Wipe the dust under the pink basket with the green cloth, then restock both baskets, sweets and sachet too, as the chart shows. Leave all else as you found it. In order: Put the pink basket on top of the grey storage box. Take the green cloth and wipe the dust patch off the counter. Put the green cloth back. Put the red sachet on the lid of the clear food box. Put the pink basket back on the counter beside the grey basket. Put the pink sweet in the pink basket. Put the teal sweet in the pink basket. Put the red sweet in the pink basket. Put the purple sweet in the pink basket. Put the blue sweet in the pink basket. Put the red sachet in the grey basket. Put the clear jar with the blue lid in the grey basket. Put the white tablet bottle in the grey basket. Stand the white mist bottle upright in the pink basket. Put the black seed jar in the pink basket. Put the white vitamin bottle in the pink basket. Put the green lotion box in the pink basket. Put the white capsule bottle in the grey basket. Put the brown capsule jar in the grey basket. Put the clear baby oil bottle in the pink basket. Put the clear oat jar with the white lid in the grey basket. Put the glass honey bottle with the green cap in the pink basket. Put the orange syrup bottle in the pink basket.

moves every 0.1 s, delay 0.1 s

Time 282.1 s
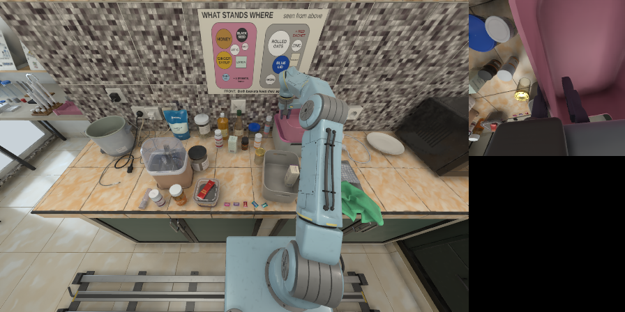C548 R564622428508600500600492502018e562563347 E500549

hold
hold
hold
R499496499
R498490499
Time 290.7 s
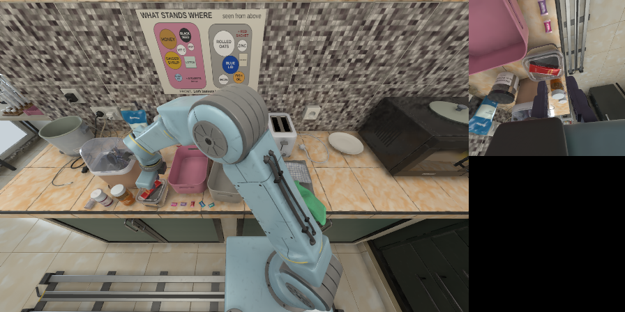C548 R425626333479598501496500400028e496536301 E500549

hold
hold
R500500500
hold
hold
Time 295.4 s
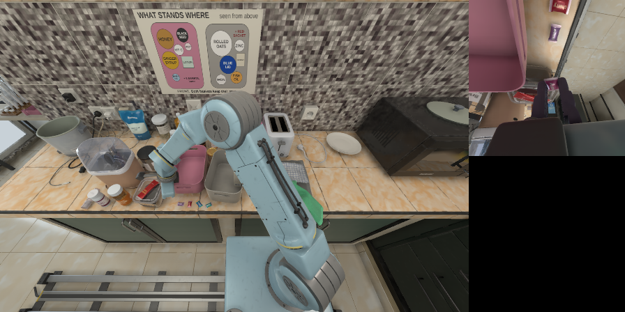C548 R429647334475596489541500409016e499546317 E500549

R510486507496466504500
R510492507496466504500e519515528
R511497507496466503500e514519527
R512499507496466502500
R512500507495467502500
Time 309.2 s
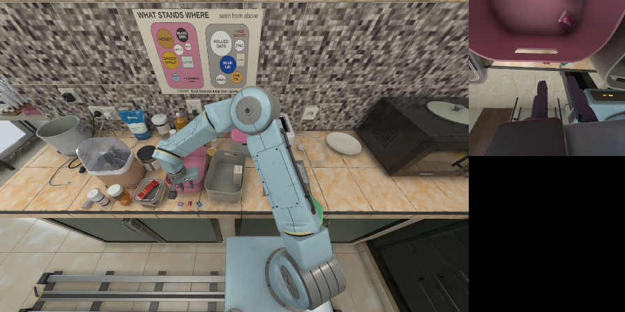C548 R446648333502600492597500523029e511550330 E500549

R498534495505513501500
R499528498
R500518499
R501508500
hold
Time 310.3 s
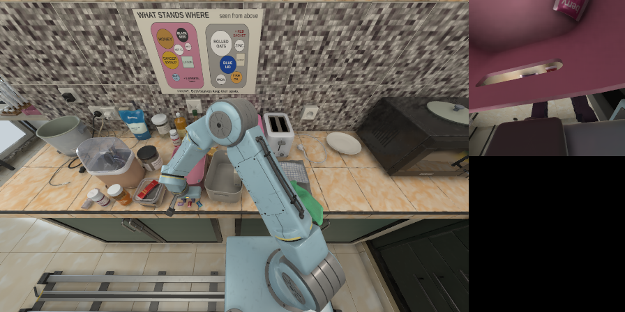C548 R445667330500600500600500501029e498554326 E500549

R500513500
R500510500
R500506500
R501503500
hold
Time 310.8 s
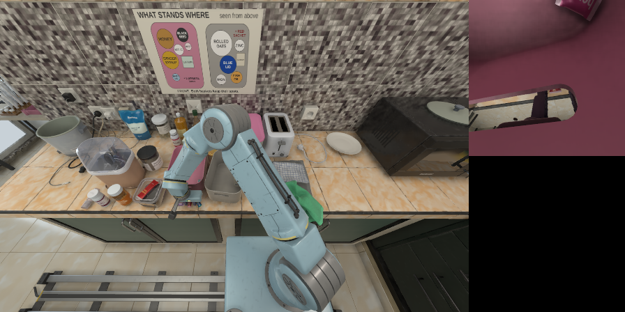C548 R445673330500600500600500500029e495558328 E500549

hold
R501502500500501499472
hold
R501502500500500500500
hold
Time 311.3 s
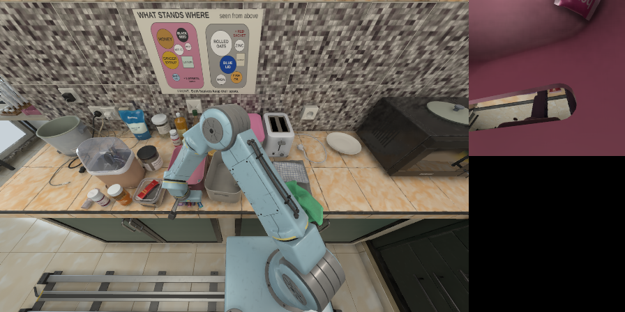C548 R445673330500600500600500500019e495558327 E500549

hold
hold
R500501500
R500494500
R500484500
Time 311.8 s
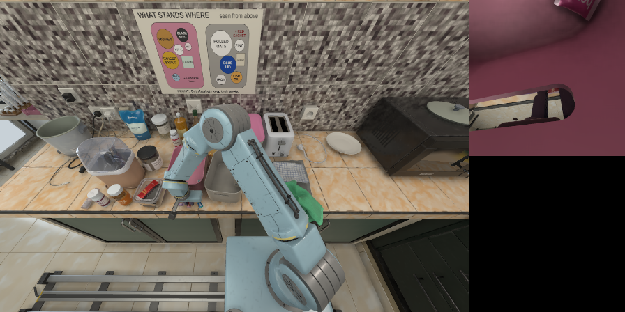C548 R445673330500600500600500500016e495558327 E500549

R500468501
R499455502499500500500e523477494
R497447508497500500500e528478497
R495445517495499500500e527484501
R491458530491498500500e519502514
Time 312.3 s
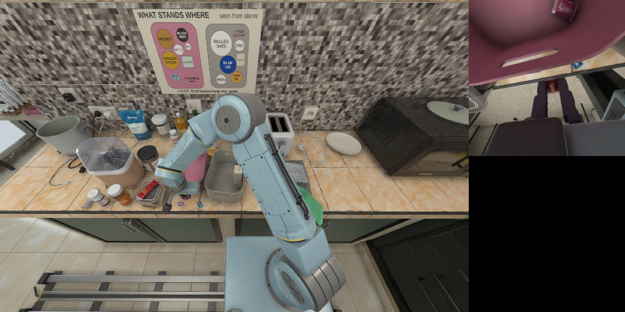C548 R445654332500600499600500500016e504548325 E500549

R487476542487498500500e508522527
R488491541488498500500e500529528
R491498530491499500500
R495500516495499500500
hold
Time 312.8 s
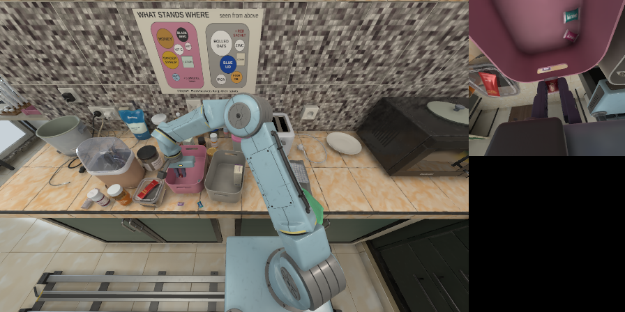C548 R439641349500598481600500503016e508556335 E500549

hold
hold
R499512500
R499524500
R499532500
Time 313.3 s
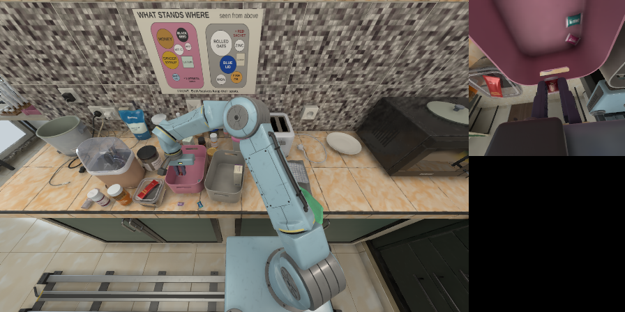C548 R439643351501598479600500504016e507558336 E500549

R500535500
R501537500
R501536501
R500531500e495519509
R499525499e496516508
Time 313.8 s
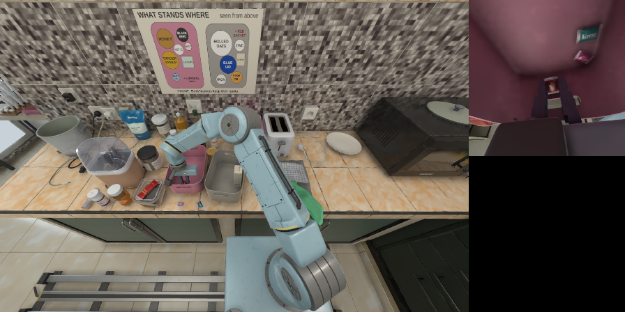C548 R439662351501598479600500504016e504568341 E500549

R500518500
R501513500
R500507500
hold
R500500500
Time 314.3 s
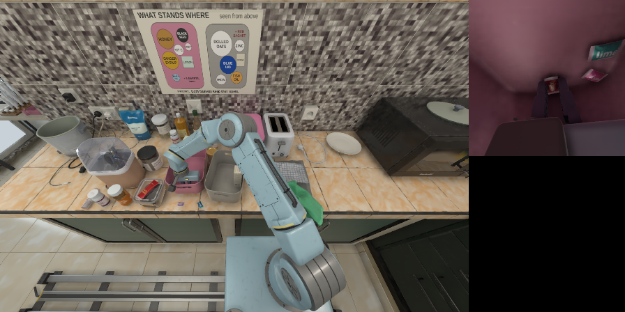C548 R439672351500598479600500504016e502574343 E500549

hold
R500500500500500500510
R500500500500500500507
hold
hold
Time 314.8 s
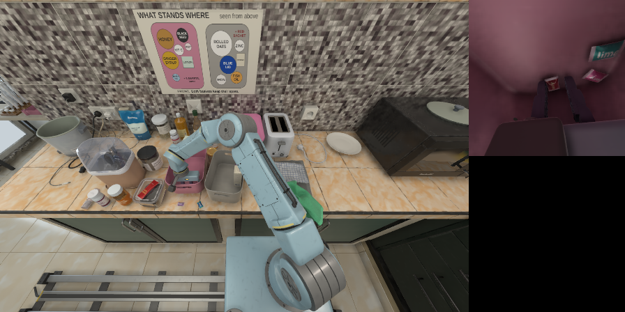C548 R439672351500598479600500504024e502574343 E500549

R500498500
R499492500
R499484500
R499476500
R499468500500500500519
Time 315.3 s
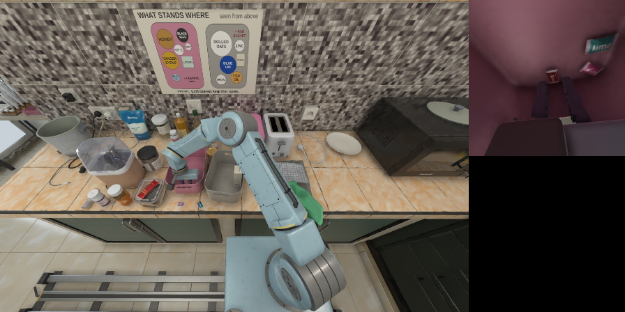C548 R438667351500598479600500504024e502572343 E500549

R499457499501500500500
R498451495504501500500e509469482
R494461480512503500500e501462470
R490480466520505500500e488460458
R488506462522505499500
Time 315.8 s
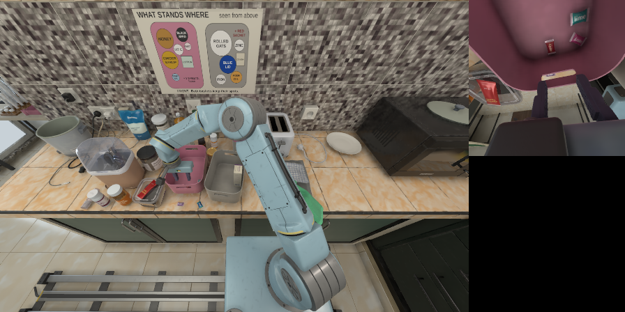C548 R436646345500600492600500500043e505557333 E500549

R491528468520504499500
R493539476515503499500
R496537483510502500500
R498532492505501500500
R499523498502501500500
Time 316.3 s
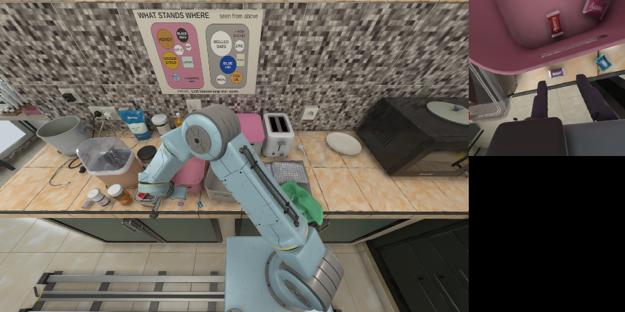C548 R433662331501598520600500494043e489552315 E500549

R501513500
hold
hold
hold
R500507500
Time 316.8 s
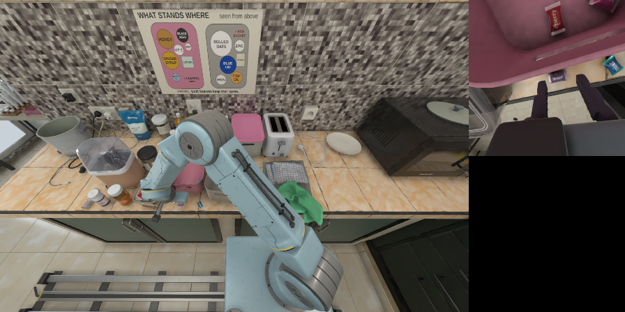C548 R433667331501598521600500494043e485555315 E500549

R501513499
R501514499
R501510500
R500508500
R500508500
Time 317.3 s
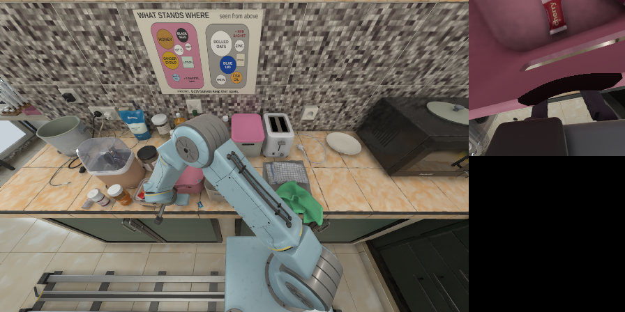C548 R433672331501598521600500494043e482558315 E500549

hold
hold
R500503500500500500460
R500503500500500500460
R500503500500500499460
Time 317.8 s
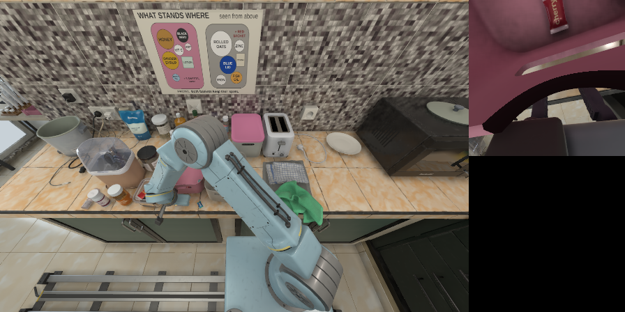C548 R433673331501598521600501494040e481559315 E500549

R500503500500500500467
hold
hold
R500501500
R500493500e506497503
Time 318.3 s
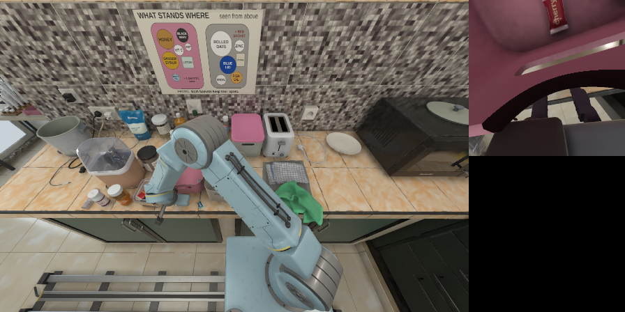C548 R433673331501598521600501494030e481559315 E500549

R500482500
R500466502499500500500
R500455505497499500500
R502447511493499500500
R503447517489499500500
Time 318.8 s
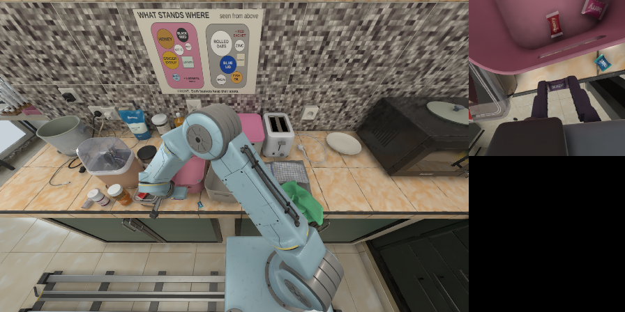C548 R433657332501598518600500495030e489551315 E500549

R504460528482497500500
R506477538476496501500
R507491544473496501500e522537551
R507496544472496501500
R506500536477497500500
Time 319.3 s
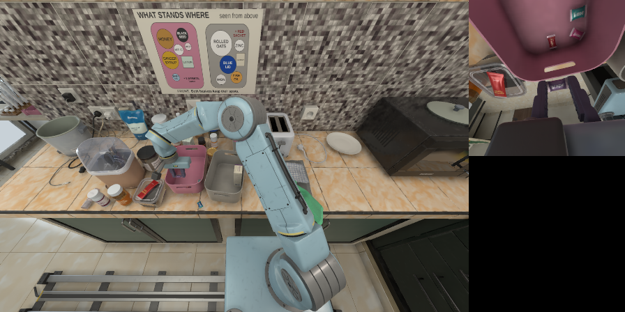C548 R436641350501598480600500501030e505555332 E500549

R504501526483498500500
R502501514491499500500
hold
hold
R500512499
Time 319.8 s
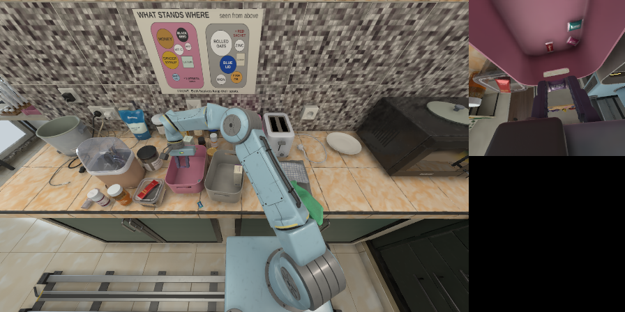C548 R438641360501591460600500503030e505570343 E500549

R500525499
R500533499
R500535499
R500537500
R500537500e497523510
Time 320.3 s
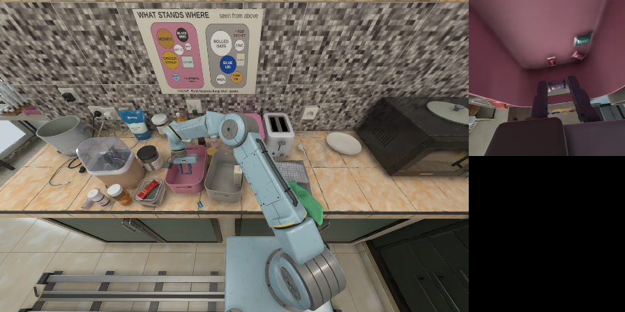C548 R438656359501591460600500503030e504576345 E500549

R500532500
R500525500500500500500
R500519499
R500513500
R501507501
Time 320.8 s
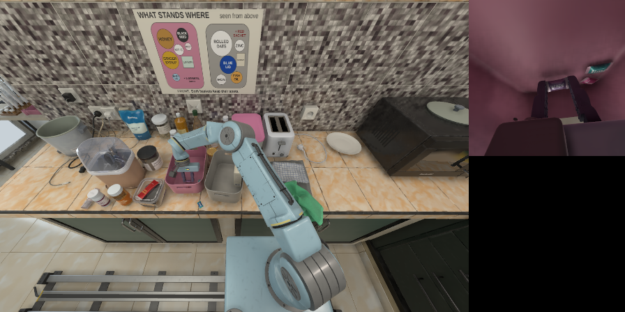C548 R438670359501591459600500503030e502585349 E500549

hold
R500500500
hold
R500500500500500500510
R500500500500500500507
hold
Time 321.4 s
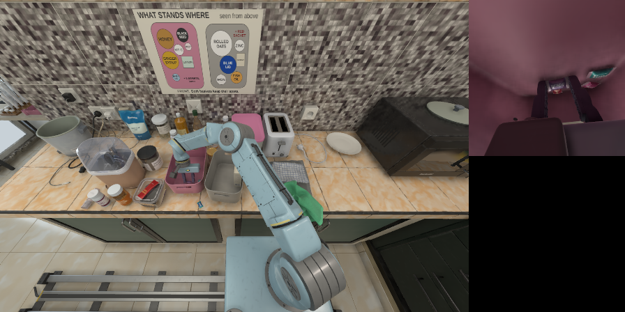C548 R438671359501591460600500503036e502586349 E500549

hold
R500498500
R500491500500499500500
R500483499500498500500
R501474496499494500500
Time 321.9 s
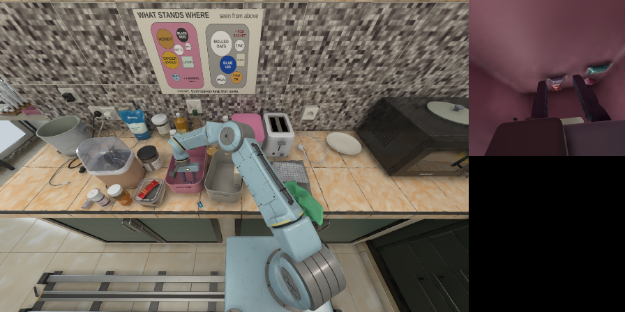C548 R438669359502591460600500504038e502585348 E500549

R504467493499488500505
R509460488498479500500
R513456483497471499500
R514462482497467499500e498476486
R514470481497465498500e497481487
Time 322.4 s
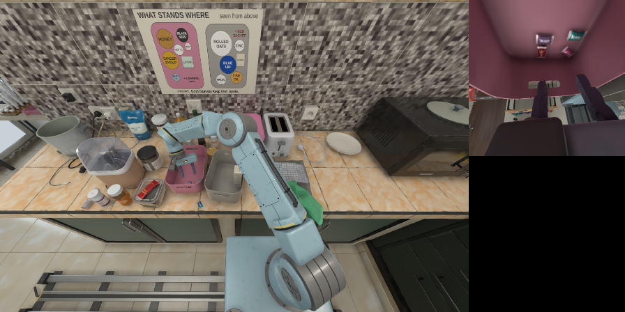C548 R442649353517590460592500539043e502573343 E500549

R514482482498465498500
R514491482498465498500
R515496482498465497500
R514498482498465497500
R514499482499465497500
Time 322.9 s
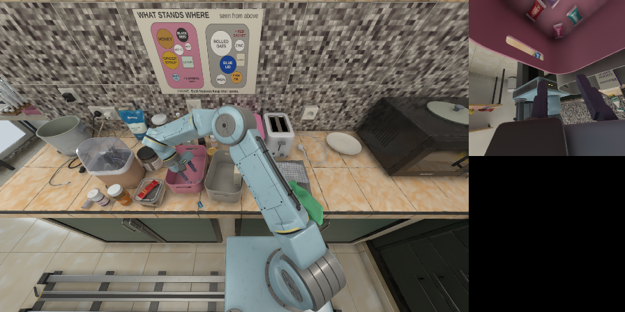C548 R450642343542588477548500587043e500564336 E500549

R513499483499465497500
R513499484499465497500e500485488
R512500484500465497500e502485488
R512501484500465498500
R511504483500466498500
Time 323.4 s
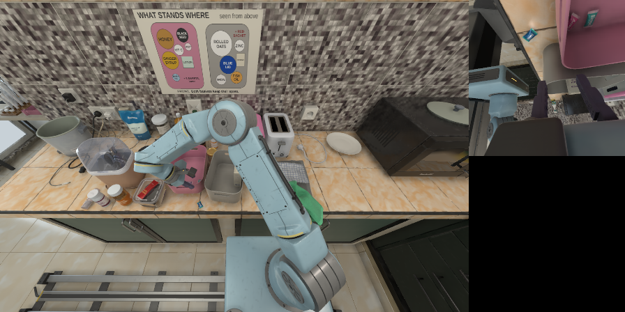C548 R457642334552585509484500599043e499556329 E500549

R511518485501467498500
R509532486501470498500
R506541489501479498500e485518506
R504543494501487499500e484525511
R502536498
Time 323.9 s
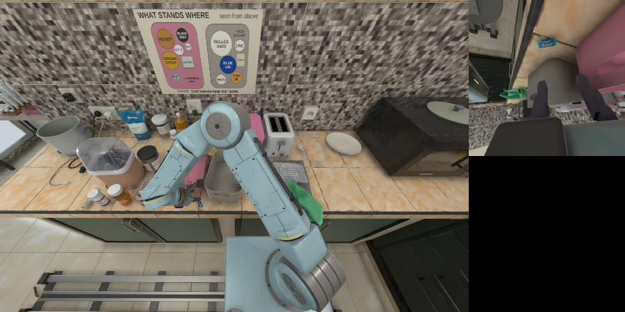C548 R462656327544583535437500578043e496555326 E500549

R501526499
R500514499
hold
R500500500
hold
hold
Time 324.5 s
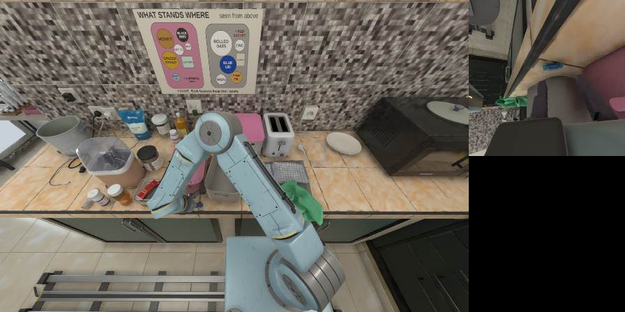C548 R462666327543583536435500576043e491563329 E500549

hold
R501502498500506500500
R501506497500512500500
R501512498500510500500
R501515499500505500500
R500514499
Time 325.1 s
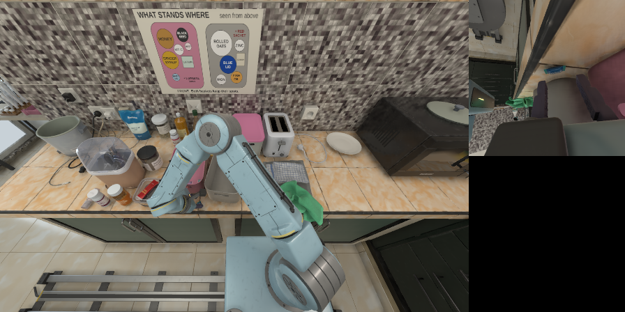C548 R463668326547583531445500583043e490566330 E500549

R500510499
R500505500
hold
hold
R500503500500500500490
R500503500500500500490
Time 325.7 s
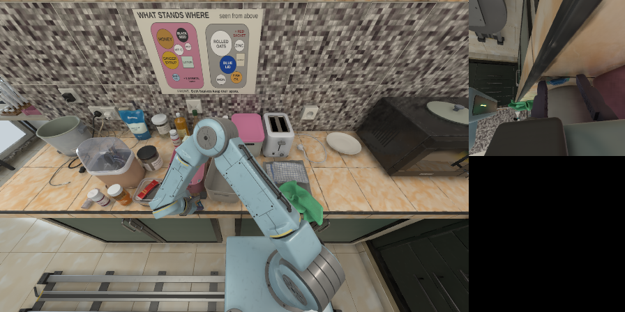C548 R462672326547583530446500584043e488569331 E500549

R500503500499499500460
R500503500499499500467
hold
hold
hold
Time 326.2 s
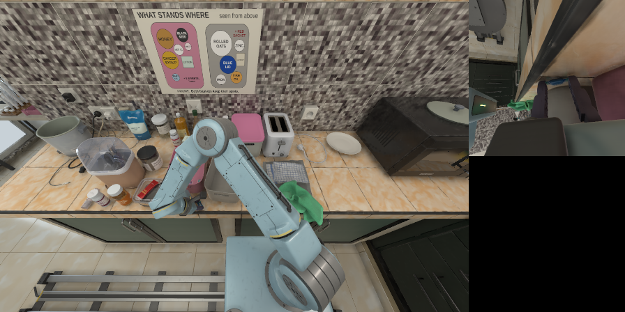C548 R462672326547583531446500584031e488569331 E500549

hold
R501498500
R500490500
R500477500e510484497
R500465500e515476494
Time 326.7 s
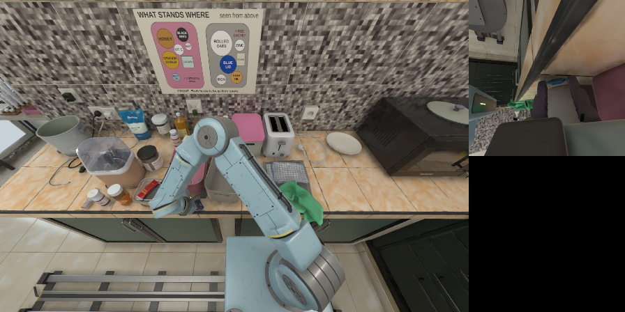C548 R463670326547583530446500584030e489567330 E500549

R499457502500502501500
R497450506500506501500
R493452514499512502500
R488463524498520504500
R483477533498527505500e509505512
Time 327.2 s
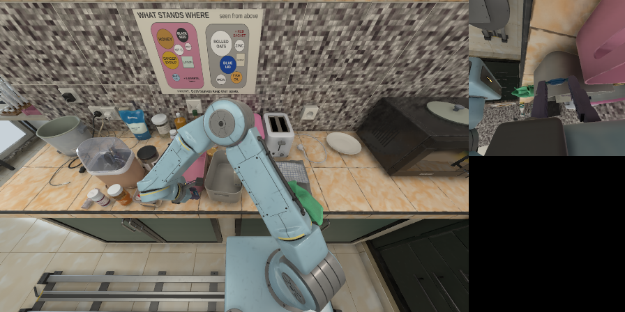C548 R461647329548584526453499588030e499553325 E500549

R481491538498531506500
R481499538499531506500
R482501535500529506500
R484501528500523505500
R489501520501516504500
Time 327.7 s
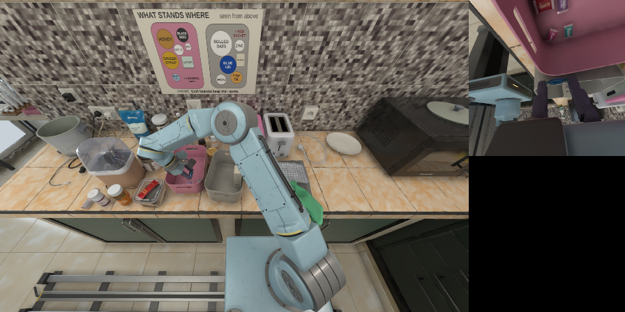C548 R451641348544590497506500600030e500560333 E500549

R493501512501510502500
hold
hold
hold
hold
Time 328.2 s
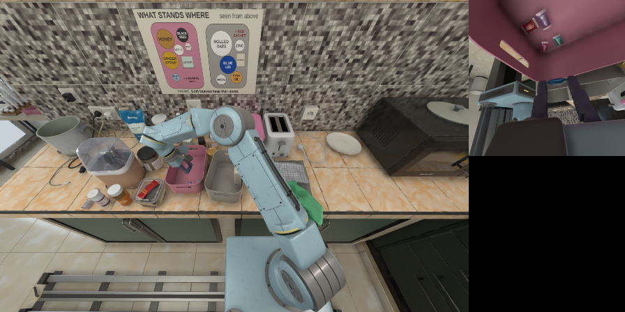C548 R448641353540591491523500597030e499564335 E500549

R500511501
R500523501
R500532500e498519511
R500536500
R500538500500500501500
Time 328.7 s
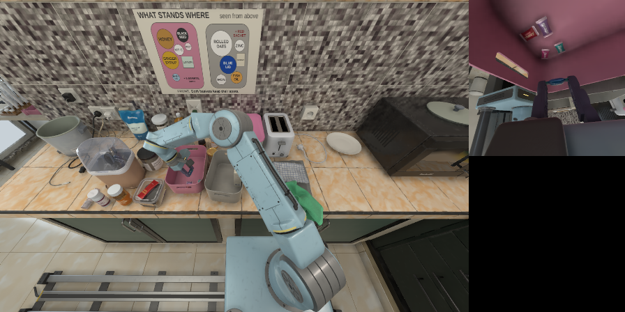C548 R448650354540591491523500597030e498568338 E500549

R500537499
R500531499
R500525500
R500518500
R500512500
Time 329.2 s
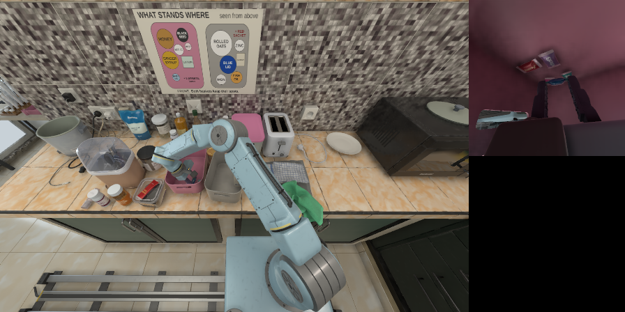C548 R448668353540591491523500597030e495579342 E500549

R500506500
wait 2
R500500500
hold
R500500500500500500510
R500500500500500500507
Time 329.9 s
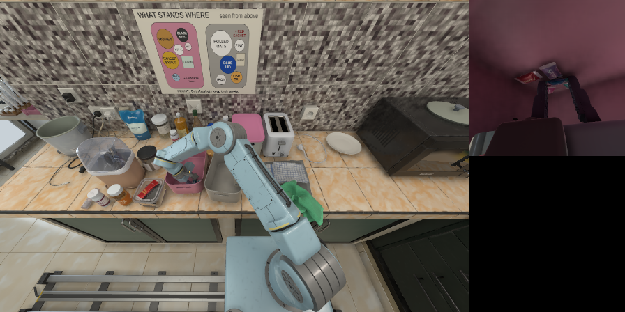C548 R448671353539591491523500597030e495581343 E500549

hold
hold
R500495500
R500487499
R499478499e504488497
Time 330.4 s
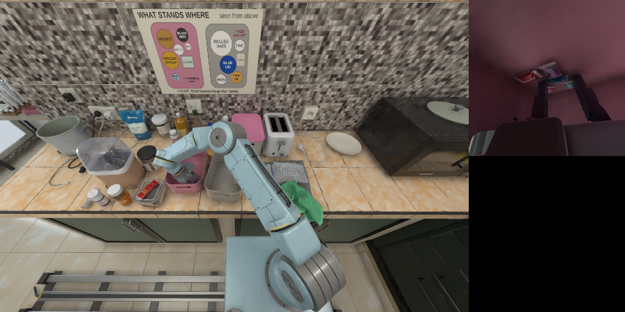C548 R448670353539591491523500597038e495580342 E500549

R499470499e505483495
R496461498500496498506e501479489
R490450494499491497500
R481453489499484495500
R472465483500476492500
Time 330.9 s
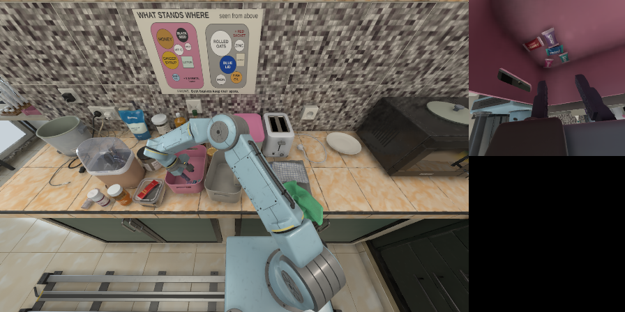C548 R446651352542591493516500599044e495570337 E500549

R464480479501470489500
R462491479502468489500
R463497479503468489500
R462499479504468490500
R460498479505467490500
